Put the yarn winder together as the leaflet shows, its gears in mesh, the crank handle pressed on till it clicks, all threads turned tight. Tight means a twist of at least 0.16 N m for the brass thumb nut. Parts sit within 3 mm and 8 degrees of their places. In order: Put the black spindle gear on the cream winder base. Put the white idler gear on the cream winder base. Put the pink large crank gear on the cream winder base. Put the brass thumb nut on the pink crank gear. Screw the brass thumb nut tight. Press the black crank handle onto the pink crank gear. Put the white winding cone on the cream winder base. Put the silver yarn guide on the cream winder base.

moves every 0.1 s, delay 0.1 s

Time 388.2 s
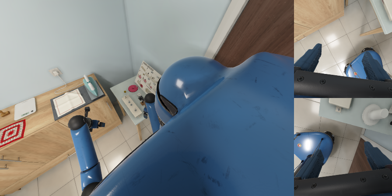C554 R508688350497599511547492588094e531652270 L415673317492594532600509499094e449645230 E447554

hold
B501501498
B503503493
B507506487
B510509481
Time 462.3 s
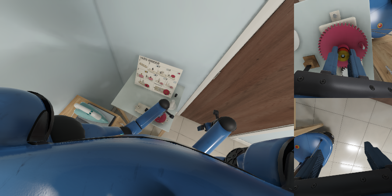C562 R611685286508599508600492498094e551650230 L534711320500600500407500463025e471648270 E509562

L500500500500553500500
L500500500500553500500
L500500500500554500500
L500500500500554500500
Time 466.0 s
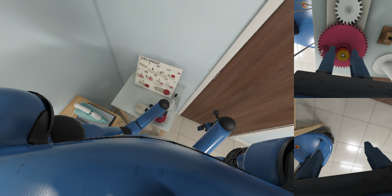C562 R611685286508599508600492498094e551650230 L534712320500600500529500596036e472648270 E509562

L500500500500445500500
L500500500500446500500
L499499499500446500500
L499499499500445500500
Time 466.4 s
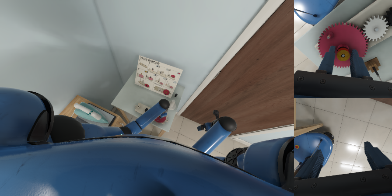C562 R611685286508599508600492498094e551650229 L533711320500600500439500579036e471648270 E509562

L500500500500445500500
L500500500500445500500
L500500500500445499500
L500500500500449499500
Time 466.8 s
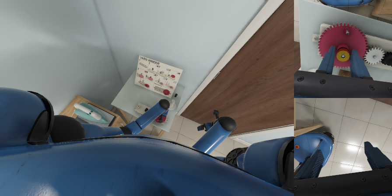C562 R611685286508599508600492498094e551650229 L533712320500600500400500507036e471648270 E509562

L500500500500469500500
L500499500500490500500
hold
L500500500
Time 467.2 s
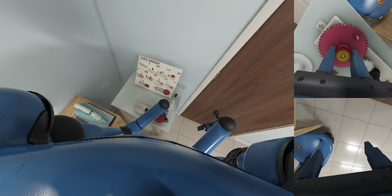C562 R611685286508599508600492498094e551650229 L534712320500600500401500489036e471648270 E509562

L500500500500500500479
hold
L500500500500502500500
L500500500500507500500
L500500500500515500500
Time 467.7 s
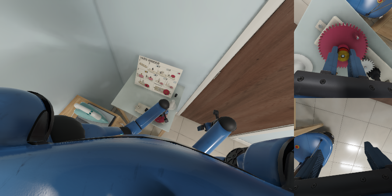C562 R611685286508599508600492498094e551650230 L534711320500600500400500494025e472648270 E509562

L500500500500531500500
L500500500500546500500
L500500500500552500500
L500500500500554500500
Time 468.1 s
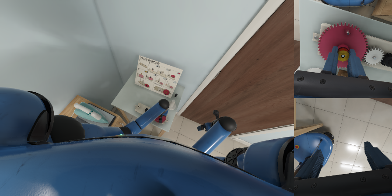C562 R611685286508599508600492498094e551650229 L533712320500600500421500562025e471648270 E509562

L500500500500554500500
L500500500500554500500
L501500500500554500500
L501500500500554500500
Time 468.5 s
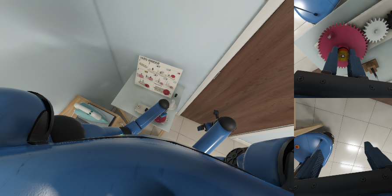C562 R611685286508599508600492498094e551650229 L533712320500600500493500600025e472648270 E509562

L501500500500553500500
L501500499500554500500
L501500499500554500500
L500500499500554500500
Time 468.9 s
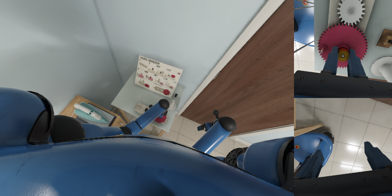C562 R611685286508599508600492498094e551650229 L534712320500600500561500580025e472648270 E509562

L500500499500554500500
L500500499500554500500
L500500499500554500500
L500500499500554500500
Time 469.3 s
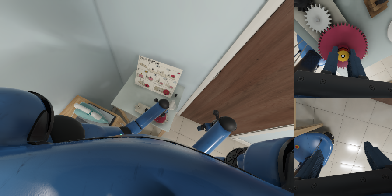C562 R611685286508599508600492498094e551650229 L533712320500600500600500500027e472648270 E509562

L500500499500556500500
L500500500500552500500
L500500500500532500500
L500500500500512500500
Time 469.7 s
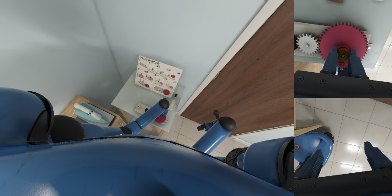C562 R611685286508599508600492498094e551650229 L533712320500600500583500444025e472648270 E509562

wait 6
L500501500
hold
hold
L500501500500501500511
hold
hold
hold
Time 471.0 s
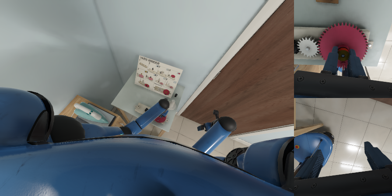C562 R611685286508599508600492498094e551650230 L533712320500600500583500444031e472648270 E509562

hold
hold
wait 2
R497502507501498501460 L500492500
R494505517502495503460 L497483501501499500500
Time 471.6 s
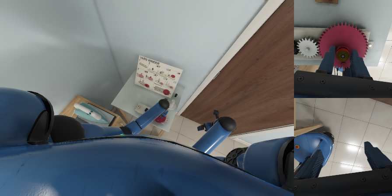C562 R611685287508599508600492499094e551650230 L533712320500600500582500443036e472648270 E509562

R491507527502491505460 L487479505503496501500
R487509537503488506460 L475479509505492503500
R484511544505486507470 L462485514508488504500
R483512548507485507500 L452492518511484504500
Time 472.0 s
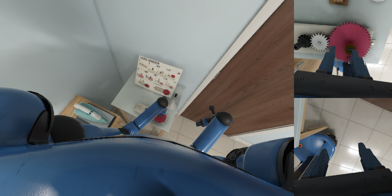C562 R605690303496599513599501517048e558651235 L523702324496600508588507453036e466649266 E509562

R482513549507485507500 L448496519512483504500
R482513549508485507500 L448497519513483503500
R482512550509485507500 L448497519514483503500
R482512550509485507500 L449497519514482502500
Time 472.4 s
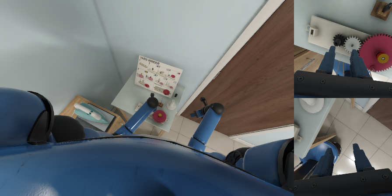C562 R597696325482596522591508540045e565650246 L500700332488596524597517480036e456651257 E509562

R483512550509485507500 L449497520515482501500
R483512550510485506500 L448497520516482500500
R483512550511485505500 L448497520516482499500
R483511550511486505500 L449498520517483499500
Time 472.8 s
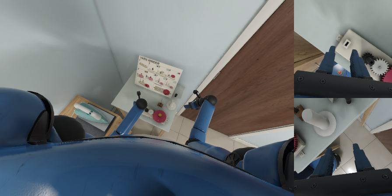C562 R590701344469591528581510558045e571648260 L480699340480590539598518508036e450650248 E509562

R484511548512487505500 L451498519518483498500
R485510545512488505500 L453498518517484497500
R488509538510490504500 L460498516515487497500
R490507531508492503500 L469499513513490497500
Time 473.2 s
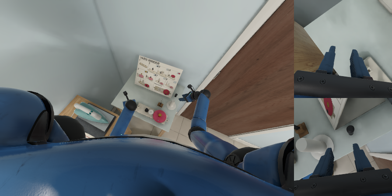C562 R583706365456583535567505574045e577642275 L459698348473580554593508535036e449649240 E509562

R493504522506495502500 L478500509510492498500
R496502514504497501500 L486500505506495498500
R498501506503498500500 L493499502503498499500
hold
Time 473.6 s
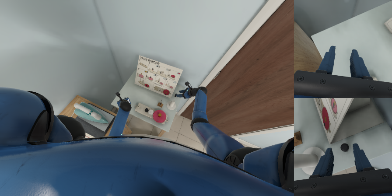C562 R580708374451579537561501579045e579638282 L450698351470574560589500545036e450649238 E509562

L499500500
hold
R500501500 L500500500
R498506502
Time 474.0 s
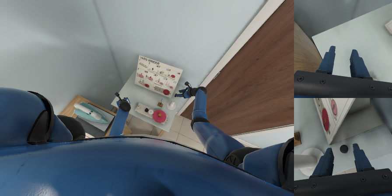C562 R580708374451579538561500580045e579638282 L450698352469573561589500545036e450649238 E509562

R496512504
R494515505
R494515506
R494513505
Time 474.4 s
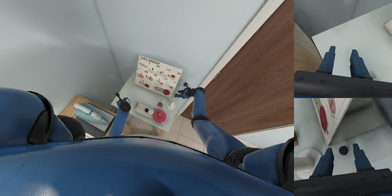C562 R578714376451579538561500580045e580635286 L450698352469573561589500545036e450649238 E509562

R496509503
R498504501
hold
R500500500
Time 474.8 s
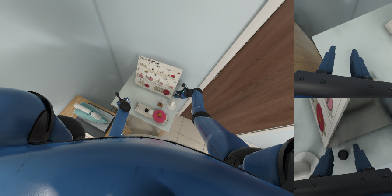C562 R576717377451579538561500580045e580633289 L450698352469573561589500545036e450649238 E509562

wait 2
R500500500500500500460
R500500500500500500460
R500499500500500500460
hold
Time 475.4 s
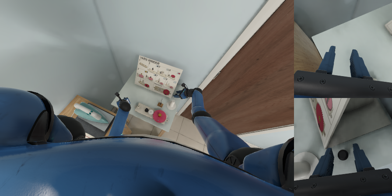C562 R576717377451579538561500580033e580633289 L450698352469573561589500545036e450649238 E509562

R499500500500500500460
hold
hold
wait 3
R500492500
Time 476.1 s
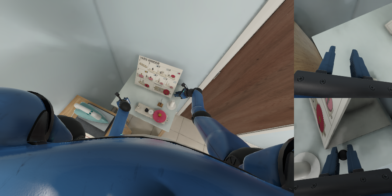C562 R576717377451579538561500580021e580633289 L450698352469573561589500545036e450649238 E509562

R499483499
R493473495499502501500
R485467489499503501500
R476465481499504502500
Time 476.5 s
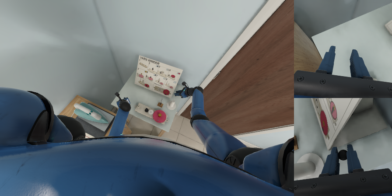C562 R573706375452579538563501578021e575640279 L450698352469573561589500545036e450649238 E509562

R469466475499506503500
R467469472499506503500
R466472470499506503500
R466476468499506502500
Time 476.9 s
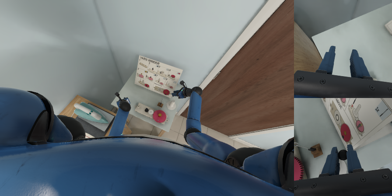C562 R561693364453578541569503572021e567648261 L450698352469573561589500545036e450649238 E509562

R467479465499505502500
R467484462499504502500
R468489460500504501500
R469495458500503500500
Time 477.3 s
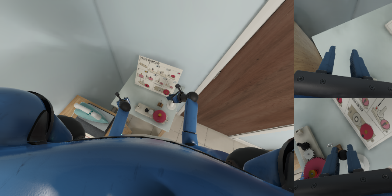C562 R545685346456578545575505566021e561651241 L450698352469573561589500545036e450649238 E509562

R471501456500502500500
R474507455501501499500
R476512455
R479516457501500498500
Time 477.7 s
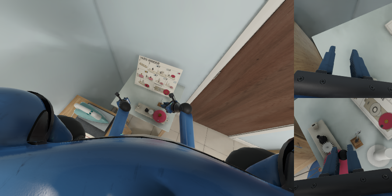C562 R534687326458578546577503564021e561649219 L450698352469573561589500545036e450649238 E509562

R483519460501499498500
R488522470501499499500
R493523480501499499500
R497519490
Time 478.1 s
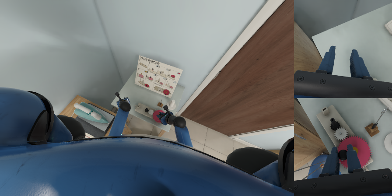C562 R528697313460578547576500565021e567645207 L450698352469573561589500545036e450649239 E509562

R499514497
R500508500
R500502500
hold
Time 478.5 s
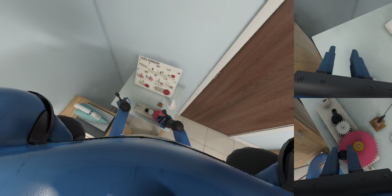C562 R528701312460578547576500565021e567644206 L450698352469573561589500545036e450649238 E509562

hold
R500503499
R500506499
R500507499
R500506500
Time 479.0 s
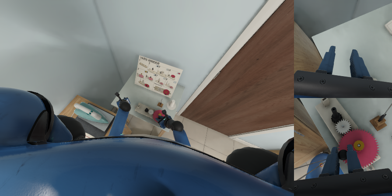C562 R528703311460578547576500565021e567644206 L450698352469573561589500545036e450649238 E509562

hold
R500501500
hold
hold
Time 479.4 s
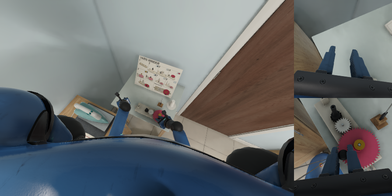C562 R528704311460578547576500565021e567645206 L450698352469573561589500545036e450649238 E509562

R500505500
R499510500
R499510501
R499508501
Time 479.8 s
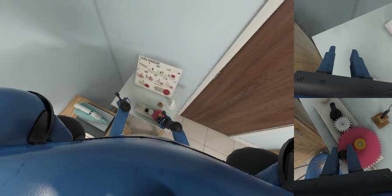C562 R527707312459578547576500565021e567645207 L450698352469573561589500545036e450649238 E509562

R499507501
R499510501
R499510501499500500500
hold
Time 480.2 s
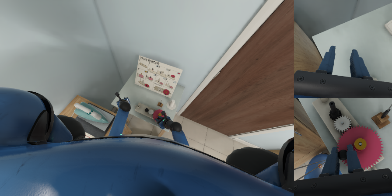C562 R527708313460578548576499565021e567645209 L450698352469573561589500545036e450649239 E509562

hold
R500506501
R500503500
R500501500
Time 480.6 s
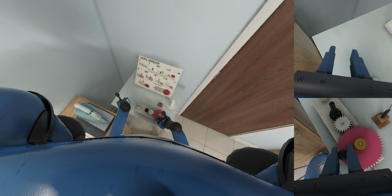C562 R527707312460578548576500565021e567645207 L450698352469573561589500545036e450649238 E509562

R501498499
R501496498
R501494498
hold
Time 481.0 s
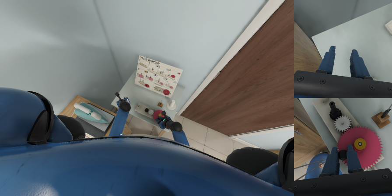C562 R527707311459579546576501565021e567645206 L450698351469573561589500545036e450649238 E509562

hold
hold
R501495499501500499514
hold
